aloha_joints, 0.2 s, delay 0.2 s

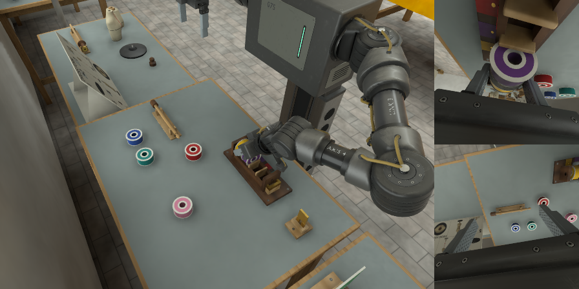R joints 139 30 -93 132 -75 46 -163, 345 -175 354, 0 0 -100, 0 100 0, 110. L joints 81 50 -102 134 -42 -8 72, 355 123 62, -4 -63 -78, 100 -6 0, 56. Torso joints 744. Camera 796 591 795, -38 -54 -75, -82 58 0
[1.406, 0.865, -1.782, 2.345, -0.726, -0.143, 1.251, 0.51, 2.422, 0.532, -1.618, 2.309, -1.313, 0.795, -2.844, 1.00, 0.744]

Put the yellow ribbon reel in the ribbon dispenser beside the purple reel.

[1.418, 0.862, -1.809, 2.340, -0.708, -0.144, 1.241, 0.47, 2.422, 0.532, -1.618, 2.309, -1.312, 0.794, -2.843, 1.00, 0.745]
